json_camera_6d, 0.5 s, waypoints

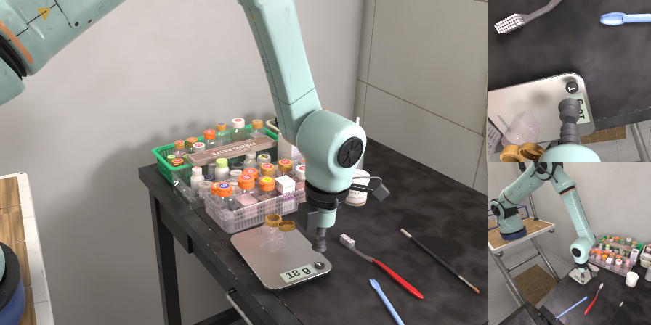R 126 144 837, -3 88 48, 40 45 -80, 40. Camera 570, -1 -89 -46
{"arm": {"position": [0.126, 0.144, 0.837], "rotation": [0.914, -0.173, 0.367, 0.405, 0.448, -0.797], "gripper": 0.040}}

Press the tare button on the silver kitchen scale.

{"arm": {"position": [0.127, 0.150, 0.840], "rotation": [0.915, -0.195, 0.354, 0.404, 0.417, -0.814], "gripper": 0.040}}
